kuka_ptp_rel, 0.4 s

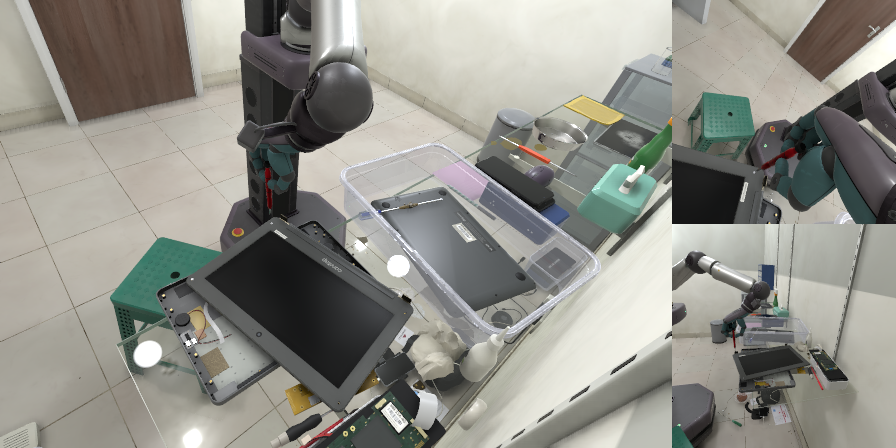R joints 33 64 -8 41 -17 106 143, 472 -395 111, -4 -1 -100, -100 1 4, 1, tips 18 34 107, 19 55 108, 7 45 63, -11 44 56, -22 42 51. Torso joints 692. Camera 878 -664 503, -48 53 -70, 65 75 12

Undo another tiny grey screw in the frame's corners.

PTP_REL {A1 -0.07, A2 0.19, A3 -0.07, A4 0.25, A5 0.24, A6 -0.21, A7 0.60}
GRIP(0.0)
SET_index({index_x 0.2, index_y 1.1, index_z 0.4})
